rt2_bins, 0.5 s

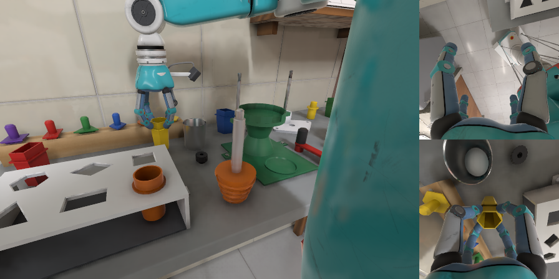R 470 -369 85, 0 0 -100, 8 100 0, 35, tips 0 -23 123, 25 0 123, 0 25 123, -23 0 122. L 395 139 329, 0 0 -100, 0 -100 0, 126, tips 0 73 123, 73 0 123, 0 -73 123, -73 0 123. Base. Head -56 25. Camera 129 -77 241, 50 -75 -43, -83 -56 0

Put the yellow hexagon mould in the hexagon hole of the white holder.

0 127 127 177 128 128 128 216 128 128 128 127 128 128 128 127 128 130 128 128 128 128 128 128 128 128 0 128 128 128 128 128 128 128 128 128 128 128 128 128 128 128 128 128
